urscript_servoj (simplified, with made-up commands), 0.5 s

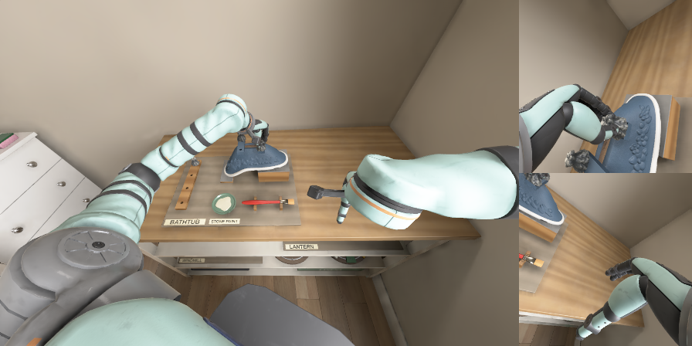R joints 112 43 -89 129 -147 101 -98, 404 -20 228, 0 0 -100, 100 0 0, 81, tips 13 -10 103, 18 89 104, 3 90 105. L joints 43 56 -20 109 74 -94 59, 558 271 191, 10 2 -100, -98 16 -9, 9, tips 13 -27 104, 18 -47 105, 4 -50 105. Torso joints 239. Base. Head 27 42. Camera 135 39 581, 57 34 -75, 45 -89 -6
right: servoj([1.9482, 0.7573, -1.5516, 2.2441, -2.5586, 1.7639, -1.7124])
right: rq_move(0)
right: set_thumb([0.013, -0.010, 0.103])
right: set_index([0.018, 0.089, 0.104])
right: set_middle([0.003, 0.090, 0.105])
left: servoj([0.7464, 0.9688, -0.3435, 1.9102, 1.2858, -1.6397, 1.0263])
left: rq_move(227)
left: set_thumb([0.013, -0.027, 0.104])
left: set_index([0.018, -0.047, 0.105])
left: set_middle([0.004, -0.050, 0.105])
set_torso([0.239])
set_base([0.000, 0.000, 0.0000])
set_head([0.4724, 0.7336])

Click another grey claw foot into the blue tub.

right: servoj([1.9458, 0.7555, -1.5518, 2.2327, -2.5552, 1.7584, -1.7197])
left: servoj([0.7211, 0.9510, -0.3528, 1.8929, 1.2464, -1.6016, 1.0008])
left: rq_move(255)
left: set_thumb([0.015, -0.041, 0.099])
left: set_index([0.017, -0.036, 0.101])
left: set_middle([0.004, -0.044, 0.103])
set_base([0.000, 0.000, -0.0003])
set_head([0.4698, 0.7341])
